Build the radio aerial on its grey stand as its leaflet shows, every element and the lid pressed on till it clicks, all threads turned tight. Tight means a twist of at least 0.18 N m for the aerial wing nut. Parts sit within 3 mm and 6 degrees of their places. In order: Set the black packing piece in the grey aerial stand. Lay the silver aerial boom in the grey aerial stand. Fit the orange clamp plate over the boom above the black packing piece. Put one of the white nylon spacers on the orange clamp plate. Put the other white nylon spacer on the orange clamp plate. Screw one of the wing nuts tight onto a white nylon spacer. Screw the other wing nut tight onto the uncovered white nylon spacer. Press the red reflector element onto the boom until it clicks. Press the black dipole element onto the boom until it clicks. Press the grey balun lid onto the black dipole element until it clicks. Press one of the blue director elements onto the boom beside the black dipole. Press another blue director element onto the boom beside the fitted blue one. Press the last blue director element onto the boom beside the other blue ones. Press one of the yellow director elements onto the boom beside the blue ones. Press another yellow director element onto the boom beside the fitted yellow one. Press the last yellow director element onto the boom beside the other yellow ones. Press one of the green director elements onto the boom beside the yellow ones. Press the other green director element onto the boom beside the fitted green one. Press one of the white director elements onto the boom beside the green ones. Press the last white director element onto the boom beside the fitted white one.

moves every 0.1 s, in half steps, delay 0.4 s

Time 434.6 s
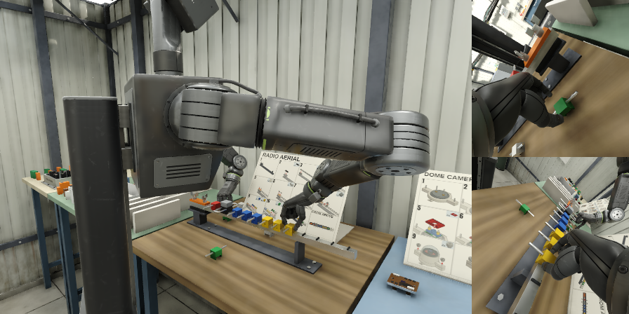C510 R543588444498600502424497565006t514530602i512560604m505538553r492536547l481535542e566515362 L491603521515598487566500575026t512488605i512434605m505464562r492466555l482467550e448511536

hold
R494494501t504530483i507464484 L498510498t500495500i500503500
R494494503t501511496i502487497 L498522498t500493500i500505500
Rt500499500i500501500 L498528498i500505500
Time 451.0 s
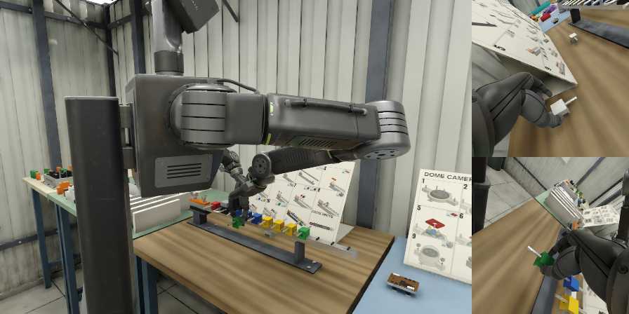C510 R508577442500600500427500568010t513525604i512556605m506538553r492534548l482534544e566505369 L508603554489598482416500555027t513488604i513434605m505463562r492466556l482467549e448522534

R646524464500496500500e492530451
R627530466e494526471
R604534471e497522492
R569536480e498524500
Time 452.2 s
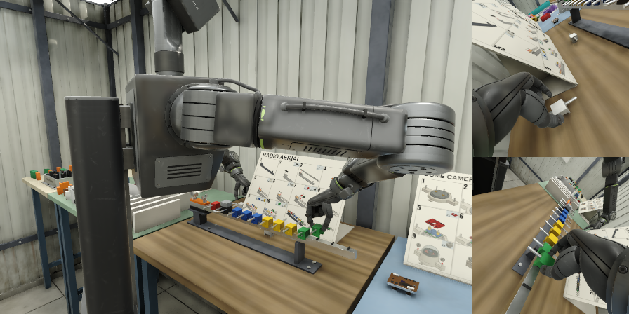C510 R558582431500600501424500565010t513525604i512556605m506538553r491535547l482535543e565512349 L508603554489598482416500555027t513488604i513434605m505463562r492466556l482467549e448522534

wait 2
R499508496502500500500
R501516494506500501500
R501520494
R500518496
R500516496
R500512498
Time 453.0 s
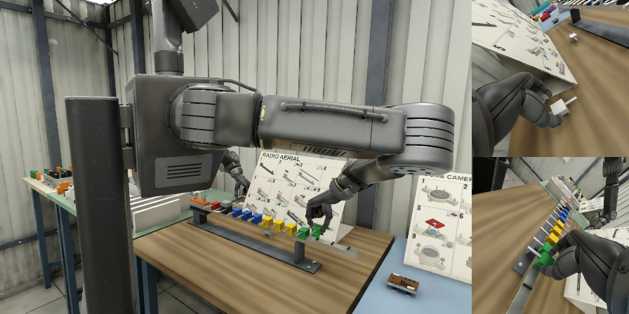C510 R558583431500600502424499565010t513525604i512556605m506538553r491535547l482535543e564513349 L508603554489598482416500555027t513488604i513434605m505463562r492466556l482467549e448522534

R498508498
hold
hold
hold
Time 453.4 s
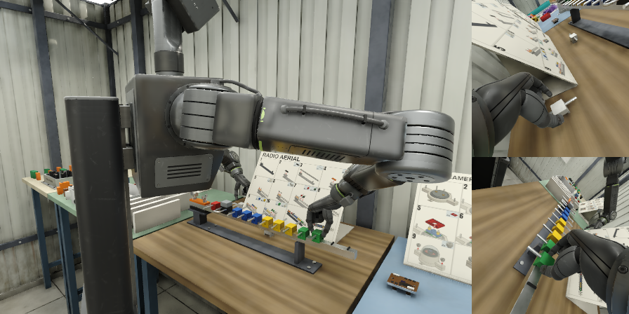C510 R558586430500600503424498565010t513525604i512556605m506538553r491535547l482535543e564515349 L508603554489598482416500555027t513488604i513434605m505463562r492466556l482467549e448522534

R501502494t502522492i504478492r500501500
R501504492t504535482i507466482m500500501l500500501
R501508492t506543473i509459473
R499514494i509458472
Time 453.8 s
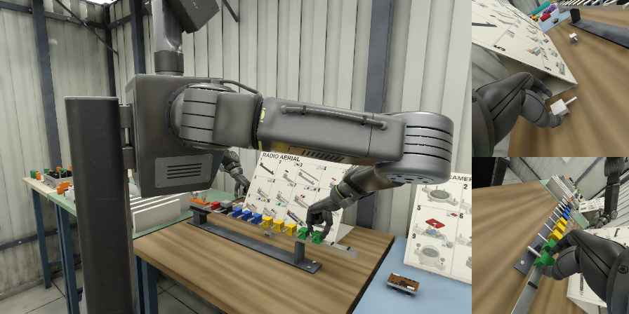C510 R558587430500600503424498565010t513525604i512556605m506538553r491535547l482535543e564516349 L508603554489598482416500555027t513488604i513434605m505463562r492466556l482467549e448522534

R499520494l500500499
R499524496t507540475i510457471m500500499
R498528498500500500500t507538476
R496530498t508539474i510456473
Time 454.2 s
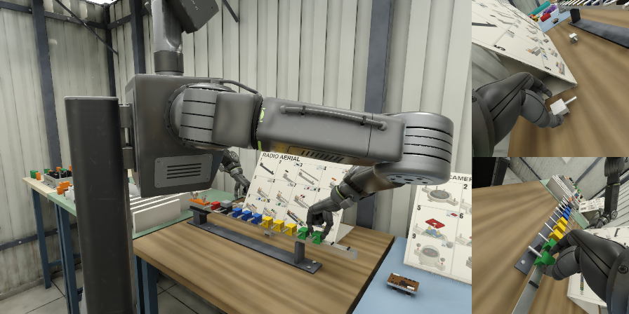C510 R558587430500600503424498565007t512527603i513557605m506538554r491536547l482535544e564516348 L507603554489598482416500555027t513488604i513434605m505463562r492466556l482467549e448522534

hold
R496526498
R496518498
R496508498
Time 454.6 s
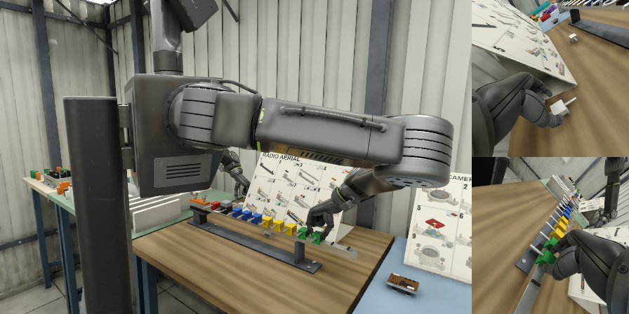C510 R559588430500600504425497566007t511529603i512558604m506538553r491536547l481535543e564517348 L507603554489598483416500555027t513488604i513434605m505463562r492466556l482467549e449523534

R496500500
R496494500
R496492500e502490502
R496490500
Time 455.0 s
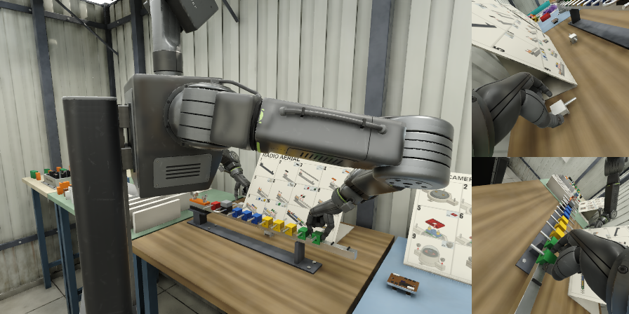C510 R559588429500600504425497566006t511530602i512559604m506538553r491536547l481535543e564517348 L508603554489598483416500555027t513488604i513434605m505463562r492466556l482467549e449523534

hold
hold
hold
R494494501t503522490i504474491 L497510496t500495500i500505500
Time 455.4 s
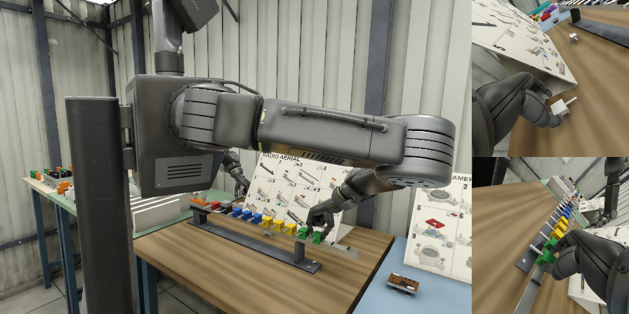C510 R559588430500600503425498566006t512530603i512559604m506538553r491536547l481535543e564516348 L508603554488598482416500555027t513488604i513434605m505463562r492466556l482467549e448522534

R494494503t501500500i500499500 L495520495
Rt500499500i500501500 L495524495i500505500
R496492501i500503500 L497522496t500496500i500505500
R498482500t500501499i500504500 L500514496t500496500i500505500
R498468500t500501499i500504500 Lt500496500i500505500
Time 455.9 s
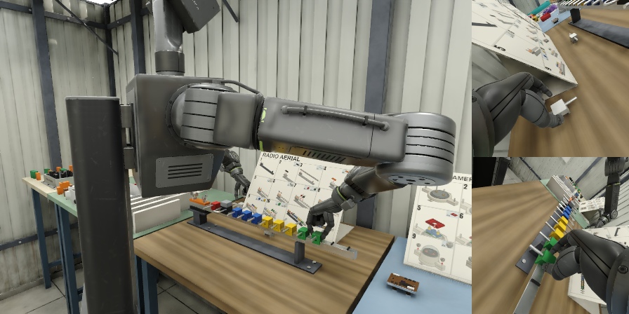C510 R558587430500600503425498566008t511528603i512558604m506538553r491536547l481535543e564516348 L508604554489598483416500555024t513486604i513436605m505463562r492466556l482467549e449523534

R498460500i500502500 L498500498t500496500i500505500
R498460498t500500499i500499500 Lt500496500i500505500
R498472498t500493501m500499504r500499504l501498502 Lt500496500i500505500
Rt501492501i501498501m500500505r500499503l501499504 Lt500497499i500504499
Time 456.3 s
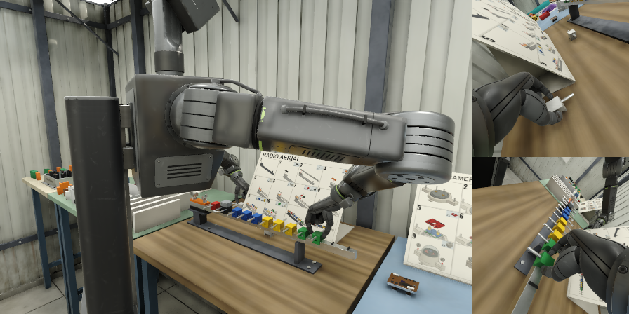C510 R558586430500600503425498566013t511524604i512562604m506538553r491536547l481535543e564515348 L507608554489598482416500555016t513481604i513442605m505463562r492466556l482467549e450525533

Rm500501506r500497504 Lt501490498i502510497m500500499r500500498l501500499
Ri500500501m500500505r500499504l500500502 Lt501484495i502516494m500500497l501500498
Rm500499504r500499504l500500503 Lt502482494i503517494r500500497
R499498494500502500500t500499501m500499503r500501503 L498494498t502481494i503517494m500500497l500500498
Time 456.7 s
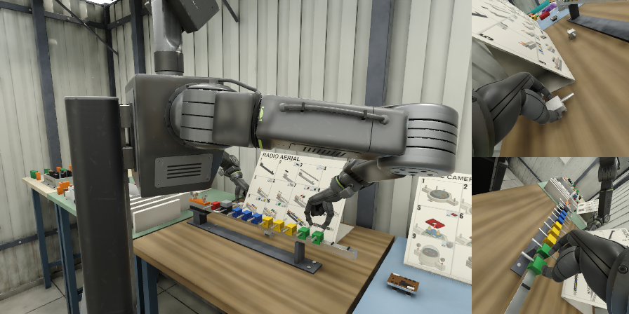C510 R558580430500600503425498566015t511522603i512562604m506537554r491535549l482533544e564512347 L507608554489598482416500555012t513479605i513445606m505463562r492466556l482467549e450525533

R502492484500510500500r500500502 L498480504t501482494m500500497r500500498l500500498
R508486471500520500500l500500501 L497460510r500500498
R514478455500534500500l500500501e485478442 L498442520m500500497r500500498l500499498
R518472440498548500500e477470425 L497426526
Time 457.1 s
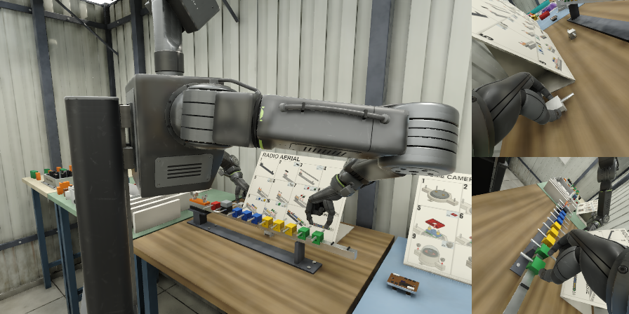C510 R558579431500600503425498566019t512518604i512562605m506537561r492534554l482533548e564512347 L507608554489598482416500555010t513477604i513446605m505463559r492466553l482467548e450525533

R523466426498560500500m500500501e466464405 L497398522m500500498r500500498l500499498
R527462415498568502500e455466396 L499372510t503482495m500500498r500500498
R530458409498572502500 L501354492
R530458407498574502500 L507352475
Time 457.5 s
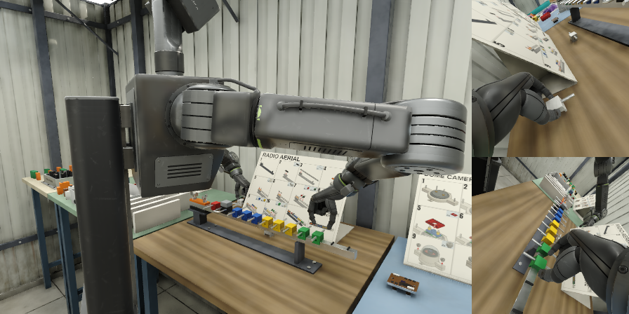C510 R560577426500600503434498575020t512517605i512562605m506537562r492534555l482533549e562509338 L507601557489598483416500555010t512477604i514446605m505463556r492466551l482466545e448521534

R530458409498572502500 L524374438m500499499r500499499l500499499
R527460415498570502500 L540408404500502500500
R526464425498562502500 L554448374498504500500
R522470436500552502500 L560476358498506500500
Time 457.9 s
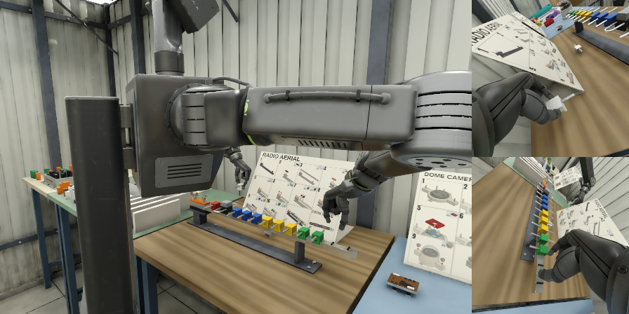C510 R565570411501600501469499595020t512517605i512562605m506536562r492534555l482533549e552504319 L507580558489598483416500555010t513477604i514446605m505463554r492466549l482466544e440511536

R516478452500538500500 L563494351r500499499
R510484467500528500500 L563500349498504500500
R504492482 L563500349498504498500
R501496492 L563500349498506498500e560500503
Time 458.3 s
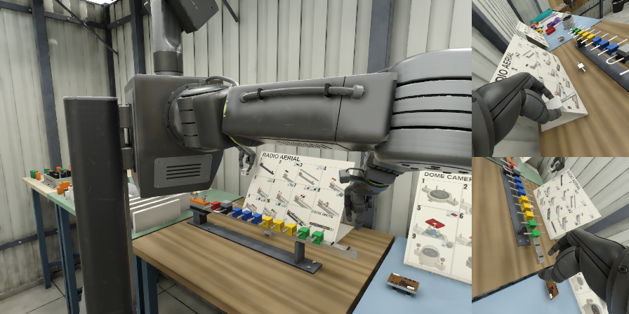C510 R569564397500600500510500600020t512517605i512562605m506536562r492534555l482533549e540503306 L514565542488598484417499556010t513477604i514446605m505462553r492465548l482465543e435508536

L563500349
L565502349498506500500
L565502349
L563506349498506500500e609504485
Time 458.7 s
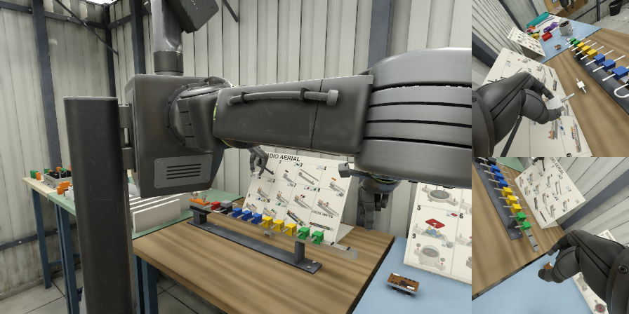C510 R571561392500600500525500597020t512517605i512562605m506536562r492534555l482533549e536504303 L525564517488598484419499558010t513477604i514446605m505462553r492465547l482465543e441509536

L563510349e618502476
L561518348498504498500e625504465
L561526348498504498500e627508455
L561532350498504498500
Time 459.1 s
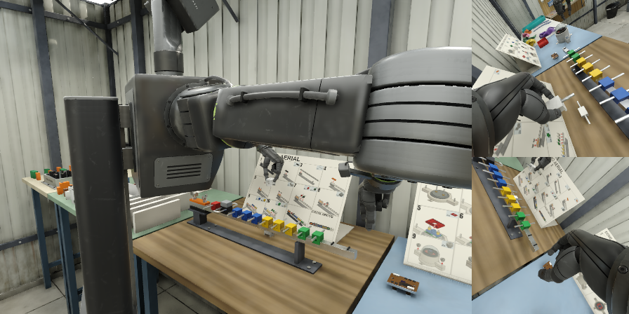C510 R571561392500600500525500597020t512517605i512562605m506536562r492534555l482533549e536504303 L536564491487598484420499560010t513477604i514446605m505462553r492465547l482465543e457509535

L561536352498504498500
L561538352500504500500
L560536356500504498500e616524408
L558536360500504498500t504482494r500499499e605524402
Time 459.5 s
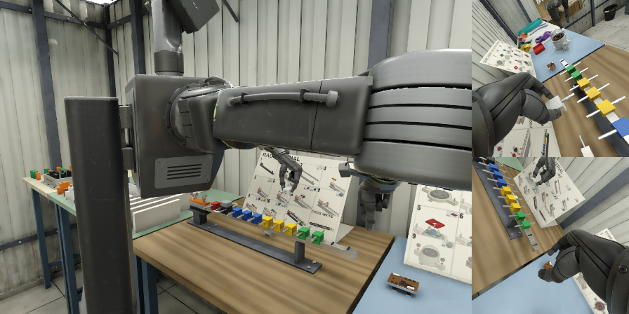C510 R572561392500600500525500597020t512517605i512562605m506536562r492534555l482533549e536504303 L547568466487598484422500563010t513477604i514446605m505462553r492465547l482465543e479510528

L550534377498504498500e586524406
L539532396
L525532431
L513534461
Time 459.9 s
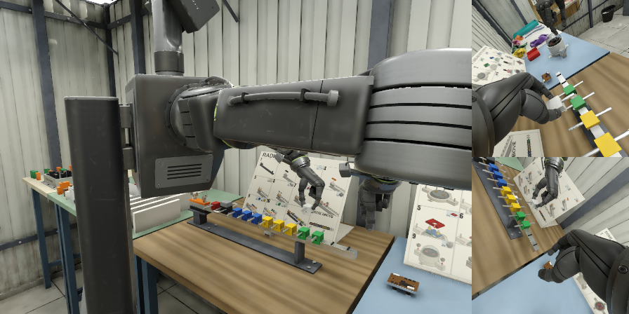C510 R572561391500600500525500597020t512517605i512562605m506536562r492534555l482533549e536504303 L558574441486598485424499565010t513477604i514446605m505462553r492465547l482465543e499513513

L504526486t500482495
hold
hold
L498500500
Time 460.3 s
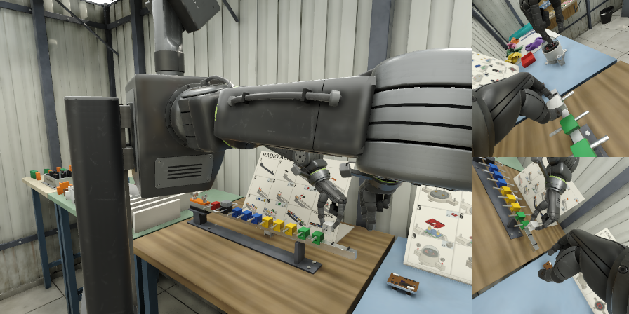C510 R572561391500600500525500597020t512517605i512562605m506536562r492534555l482533549e536504303 L565579424486598484425500566010t516477604i514446605m505462553r492464547l482465543e507517502

hold
hold
L498498500500502500500
hold
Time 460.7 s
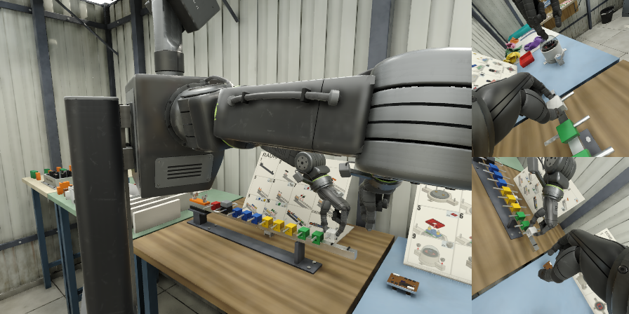C510 R572561391500600500525500597020t512517605i512562605m506536562r492534555l482533549e536504303 L565582423486598484425500566010t515477605i514446605m505462553r492464547l482465543e508519501

hold
hold
hold
hold
R496498501 L496500503
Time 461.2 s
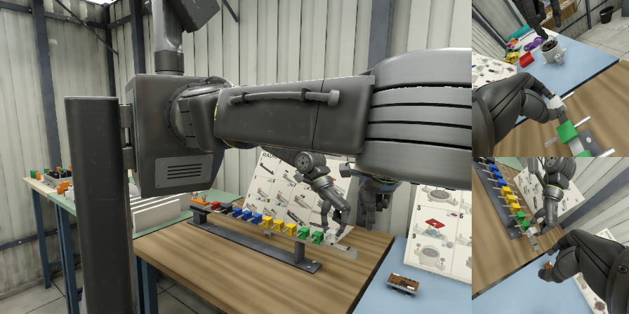C510 R572561391500600500525500597020t512517605i512562605m506536562r492534555l482533549e536504303 L566582423486598484425500566010t515477605i514446605m505462553r492464547l482465543e508519501

R496498503
hold
hold
L496498501
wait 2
L500506502502502498500
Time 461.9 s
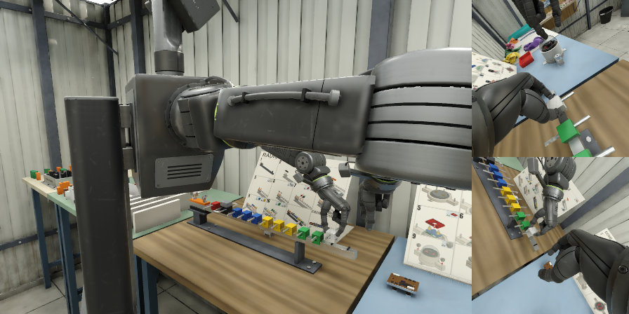C510 R571561392500600500525500597020t512517605i512562605m506536562r492534555l482533549e536504303 L565582423486598484425500566010t515477605i514446605m505462553r492464547l482465543e508519501

L504514502504506499500
L504518502506506499500
L502518502
L498516502
L498514502
Lt500482494
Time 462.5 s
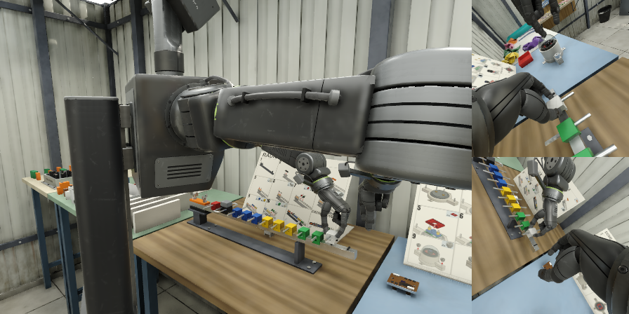C510 R571561392500600500525500597020t512517605i512562605m506536562r492534555l482533549e536504303 L566584424486598487427499568010t515477605i514446605m505462553r492464547l482465543e508520500

hold
L496500501
hold
hold
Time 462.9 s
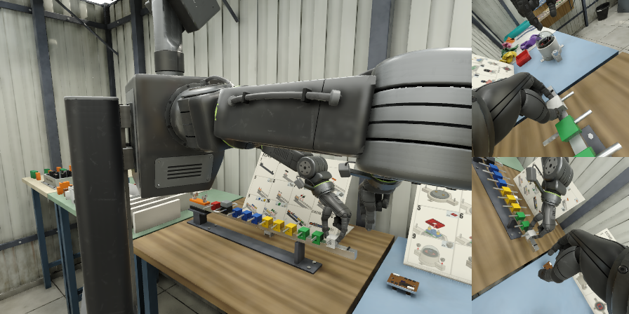C510 R571561392500600500525500597020t512517605i512562605m506536562r492534555l482533549e536504303 L566587424486598488427498569010t515477605i514446605m505462553r492464547l482465543e508521499

hold
L494500503t501478492i503522491r499500501
L491502505t503465482i506535480m500500501
L491508505t505458474i507542471
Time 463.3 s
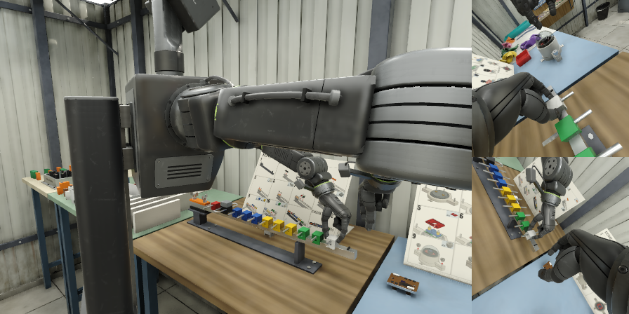C510 R571561392500600500525500597020t512517605i512562605m506536562r492534555l482533549e536504303 L566587424486598488427498568010t514477605i514446605m505462553r492464547l482465543e508521499

L490512501t504458474i504542470m500501500
L492518501i508543470m500500499
L494524501t505462476i510545469r500500499
L496528500t505464477
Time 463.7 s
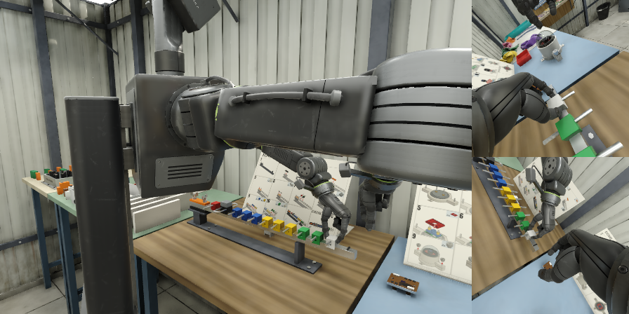C510 R572561392500600500525500597020t512517605i512562605m506536562r492534555l482533549e536504303 L566587424486598487427499568009t515475604i515445605m505462554r491464547l482465543e508521500

L496530500t505463476i510545471
hold
hold
R502500500 L498516500
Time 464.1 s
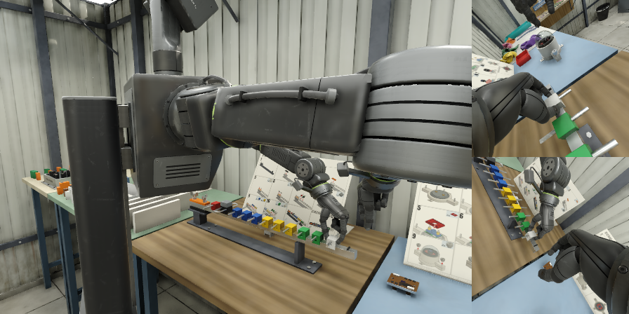C510 R571561392500600500525500597020t512517605i512562605m506536562r492534555l482533549e536504303 L565588424487598487427500568007t515471602i513442604m505462553r491464547l482465543e508522500

L498508500
L500500500e504490499
L500496500
L500492500
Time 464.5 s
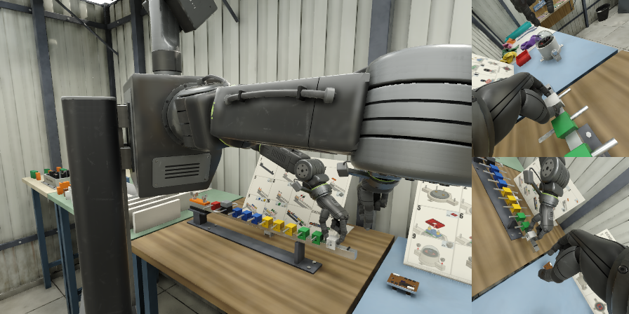C510 R571561392500600500525500597020t512517605i512562605m506536562r492534555l482533549e536504303 L565588424487598487427500568006t515471602i513441604m505462553r491464547l482465543e508523500

L500490502
hold
hold
hold
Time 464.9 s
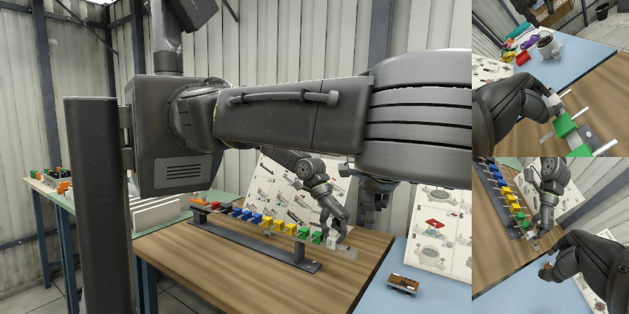C510 R571561392500600500525500597020t512517605i512562605m506536562r492534555l482533549e536504303 L565588424486598487427499569007t514471603i513442604m505462553r491464547l482465543e508521500

L500494498t503470484i507537483
L500494496t501489496i502514497
Lt500501500i500499500
L500492498i500497499
L498476500t501499499i500496500
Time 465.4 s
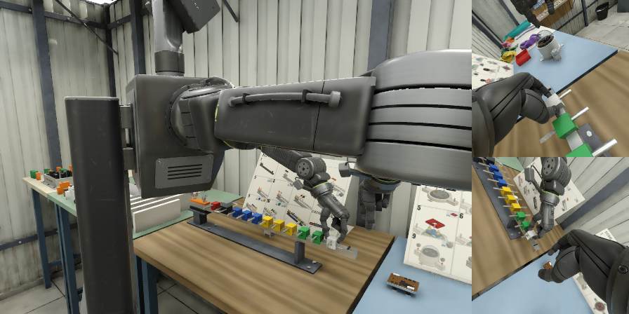C510 R571561392500600500525500597020t512517605i512562605m506536562r492534555l482533549e536504303 L566587425486598488427498569007t514471603i512442604m505462553r491464547l482465543e508521500

L497460506500502500500t501499499i500496500
L493456527500516498500t500504500i500494501m500500501r500501501l500501501
L485464555502534496500t499512501i500492501m500501505l500500502
L480478582503552494500t499512501i500494501m500502506r500502505l500501503
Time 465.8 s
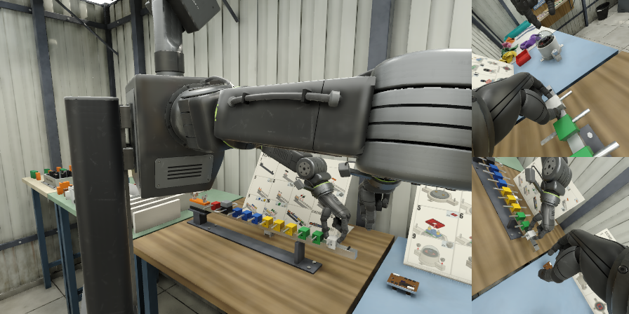C510 R571561392500600500525500597020t512517605i512562605m506536562r492534555l482533549e536504303 L566586424486598488427499568012t514476604i512441604m505462553r491464547l482465543e508520500

L475490600503562494500i500498501m500501506r500501503l501502504
L474498610503568494500i500501500m500500505r500501506l501502504
L474500614503572492500l500500502e472514527
L472500613503572492500r500500504l500500501
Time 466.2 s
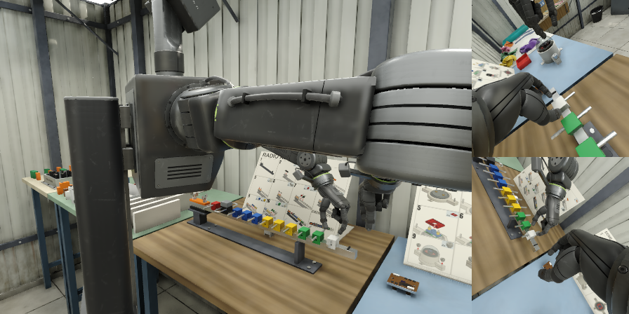C510 R571561392500600500525500597020t512517605i512562605m506536562r492534555l482533549e536504303 L565580430487599490436499577021t513482604i512433605m505463555r491465548l481465544e505519505

L470502613501572492500m500500501l500500501
L462510610501572492500l501501502e484500516
L451520605499572492500l501500501e490484517
L435532599499572492500l501500501e489470521
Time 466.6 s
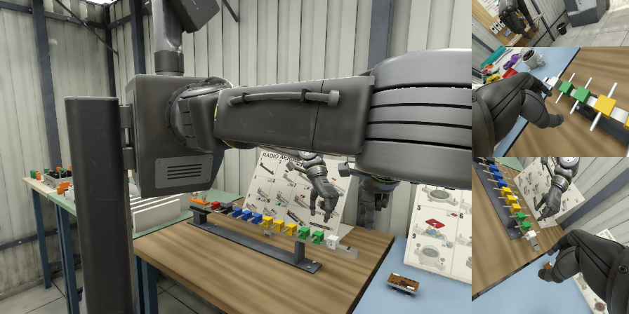C510 R571561392500600500525500597020t512517605i512562605m506536562r492534555l482533549e536504303 L561579449489599497471499596026t513487604i512433605m505463561r491466554l482467548e499521511

L422544591499572494500e485468522
L411554586499572494500e483470522
L405560581499570494500e481472522
L412560572499562496500e484476516
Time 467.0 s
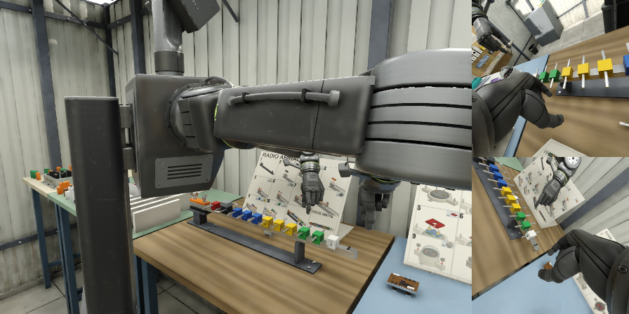C510 R571561392500600500525500597020t512517605i512562605m506536562r492534555l482533549e536504303 L555581467494600501513500599026t513487604i512433605m505463562r491466556l482467550e496520515

L424560561498552498500e493482507
L447558538498534498500e500502500
L464556516500520500500e503518494
L474544495e505520493
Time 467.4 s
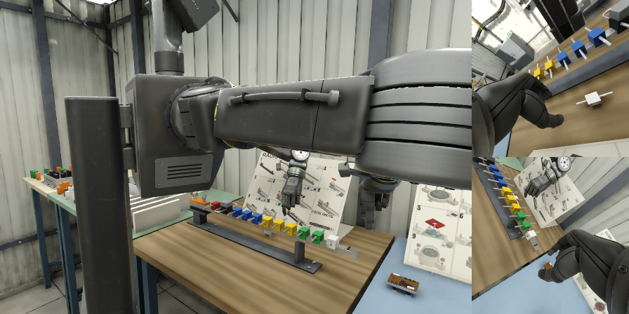C510 R571561392500600500525500597020t512517605i512562605m506536562r492534555l482533549e536504303 L541590482499600501552500585026t513487604i512433605m505463562r491466556l482467550e492515519

L478528485
L484514486
hold
hold
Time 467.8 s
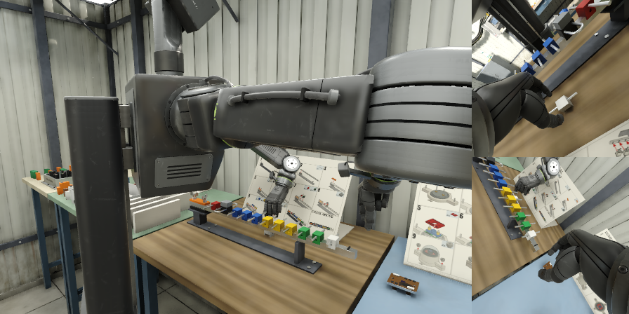C510 R571561392500600500525500597020t512517605i512562605m506536562r492534555l482533549e536504303 L532600488500600500568500573026t513487604i512433605m505463562r491466556l482467550e492516519

hold
hold
hold
hold
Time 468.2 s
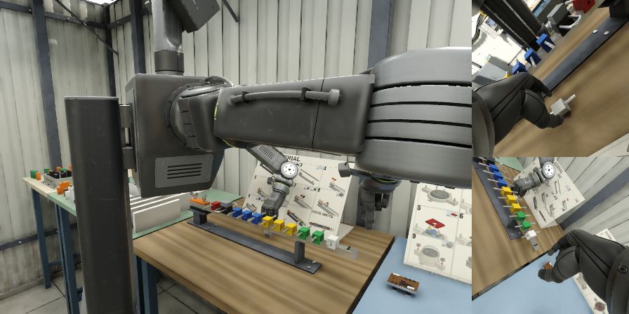C510 R571561392500600500525500597020t512517605i512562605m506536562r492534555l482533549e536504303 L530603486500600500569500573026t513487604i512433605m505463562r491466556l482467550e492516519

L498510498t499495500i500505500
L500520498
L500526498498498500500i500505500
L498522498t500497500i500505500
L498514500t500497500i500505500
Li500505500
Lt500497500i500505500
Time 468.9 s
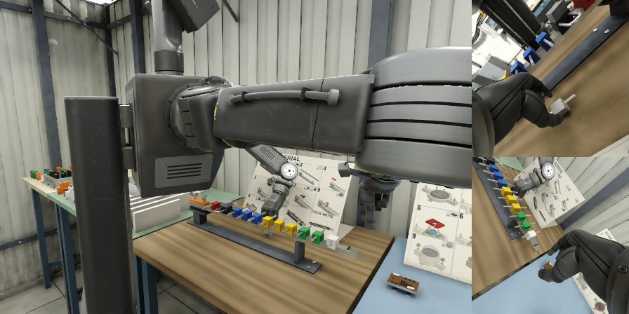C510 R571561392500600500525500597020t512517605i512562605m506536562r492534555l482533549e536504303 L531605485500600500569500573021t512484604i512437605m505464562r491466556l482467550e492518518

L496500500t500497500i500505500
Li500505500
Lt500499500i500503500
Lt501495499i501506498r500500499
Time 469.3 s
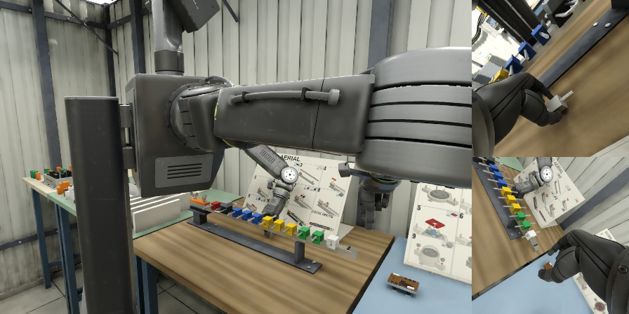C510 R571561392500600500525500597020t512517605i512562605m506536562r492534555l482533549e536504303 L531608485500600499568500573015t512481604i513443605m505464562r491466556l482467550e493520517

Lt501488497i502512496m500500498r500500497l500500498
Lt502482495i503517494m500500497
L498496502
L500480504m500500497r500500498l501500498
L503462504t501483495r500500498
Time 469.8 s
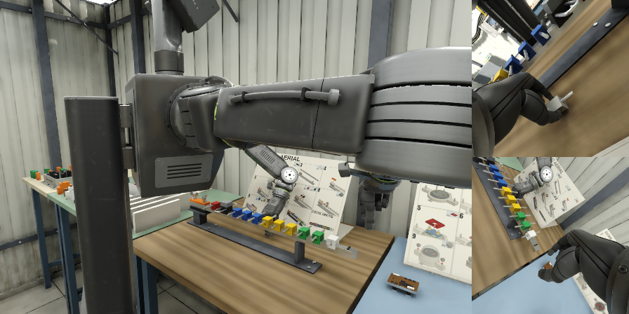C510 R571561392500600500525500597020t512517605i512562605m506536562r492534555l482533549e536504303 L531608485500600499568500573011t513479604i513447605m505463562r491466555l482467549e492520518

L516446502500492498500m500500497r500500498l501500498e503468506
L529434494500484500500r500500498l500500498
L538420470500470500500
L543406445500460500500t502483495m500500498r500500498l500500498
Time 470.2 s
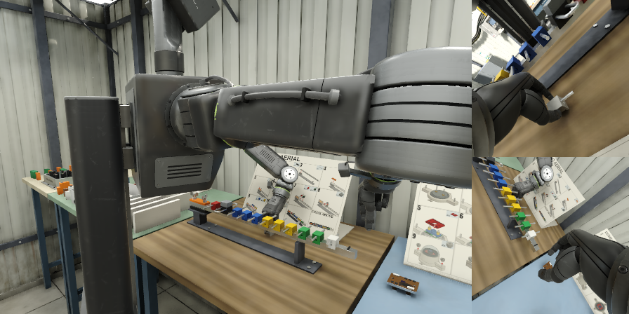C510 R571561392500600500525500597020t512517605i512562605m506536562r492534555l482533549e536504303 L531605485500600499568500573010t513478604i513447605m506463558r491466552l483467547e492519518

L546394425500450500500e506444501
Re504498502 L547390415500444500500e508440497
Re504500502 L550402403498436500500m500499498r500499498l500499499e515444490
L555422396498432500500e523454481
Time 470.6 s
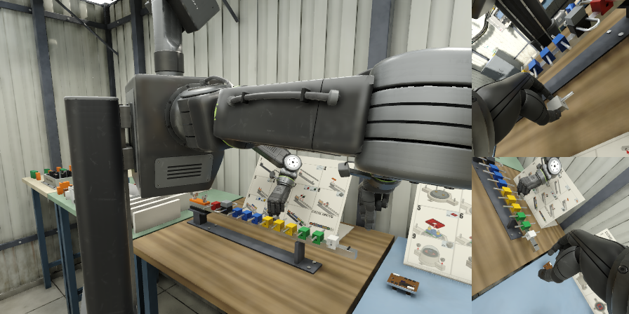C510 R571561392500600500525500597020t512517605i512562605m506536562r492534555l482533549e536504303 L537592481500600500557500582010t512478604i513447605m506463556r492466550l482467545e492511519

L560450391498430500500e532462470
L562472389498428500500e541468459
L560490389498428498500e546476451
L560498389498426498500e552474440
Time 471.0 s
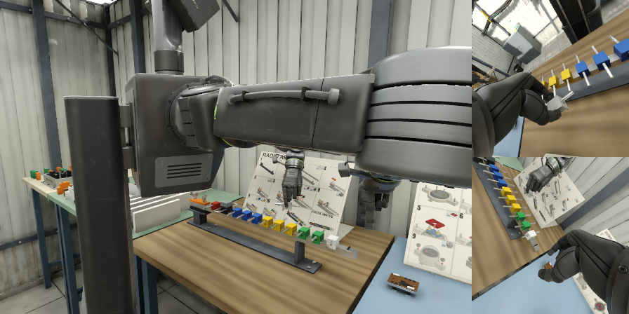C510 R571561392500600500525500597020t512517605i512562605m506536562r492534555l482533549e536504303 L546576465500600501524499597011t512478604i513447605m506462553r492466548l482466543e494501518

L560506389498426498500
L560512389498426498500e568452394
L560520391499430496500e567442369
L557524396499434496500e563432333
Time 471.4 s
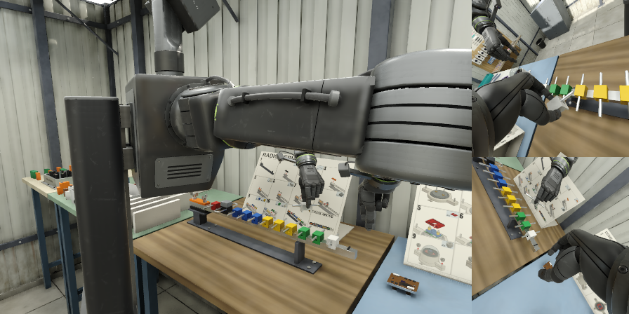C510 R571561392500600500525500597020t512517605i512562605m506536562r492534555l482533549e536504303 L557572446500600501481499598011t512478604i513447605m506462553r492466548l482466543e502496510

L550524407499442496500e550434313
L540524424498452498500
L526524451500468498500
L515524476500482498500e512502423
